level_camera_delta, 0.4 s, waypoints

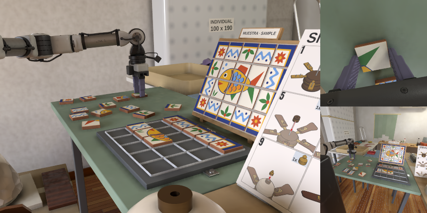R -96 267 1210, 0 100 -1, 43 -1 -90, 51. Base. Camera 285, -1 26 96, 100 4 0

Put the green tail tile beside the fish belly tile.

R500485499500500500494 B500500500
